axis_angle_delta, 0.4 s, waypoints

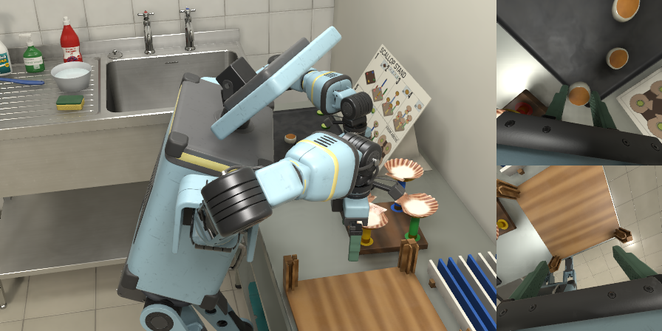R 333 -274 1190, 0 0 -100, 0 -100 0, 110. L 414 315 978, 0 -1 -100, 68 73 0, 38. Base. Camera 154 -1362 2092, -3 83 -55, 100 2 -1

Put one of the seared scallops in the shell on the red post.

right position: 0.0 0.0 0.0
left position: -0.4 -11.3 5.0; rotation: 0.06 0.94 -0.34 0.1; gripper: 3.7
base: 0.0 0.0 0.0
